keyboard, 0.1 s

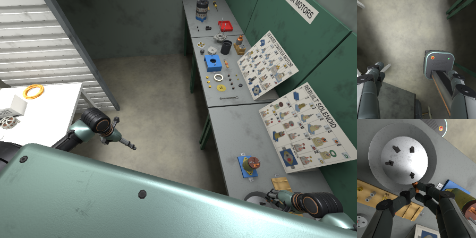R 426 758 18, -6 100 7, -62 -9 78, 0, tips 0 -9 145, 12 8 147, -12 3 146. L -288 680 256, 0 100 0, 97 0 -25, 126, tips 0 75 145, 12 -74 147, -12 -74 147. Base. Camera 1660, 0 86 50, 100 0 0

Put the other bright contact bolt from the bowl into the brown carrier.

R> s1 L> s1 B 2 1 -0.2
